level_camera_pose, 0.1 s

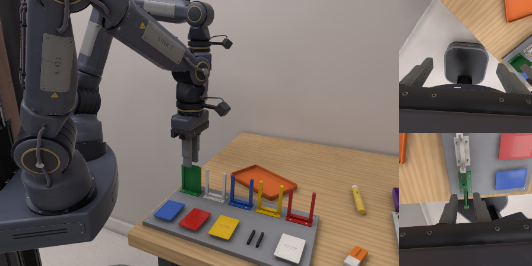R -21 306 679, -1 100 0, -45 -1 -89, 26. L 0 177 899, 0 100 0, 21 0 -98, 110. Camera 409, 0 33 95, 100 0 0
R495576420499600500455499411026 L500544475500600500521500402110

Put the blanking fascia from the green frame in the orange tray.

R495579420500600500455499411027
